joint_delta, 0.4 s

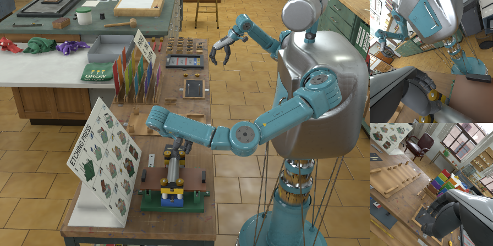R joints -11 54 44 136 65 -95 18, 345 -420 210, 0 0 -100, 100 0 0, 27, tips 14 26 124, 21 68 125, 4 68 125. L joints 69 28 -48 58 92 -107 -97, 510 221 120, 0 0 -100, 56 83 0, 31, tips 16 -24 124, 23 -70 125, 6 -70 125. Torso joints 350. Base. Camera 461 1332 949, 3 -85 -53, -100 -3 0

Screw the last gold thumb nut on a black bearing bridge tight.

R500500501501501499501501t500500500i500500500m500500500 L566556436557600510574503t499502501i500498500m500498500 B500500500
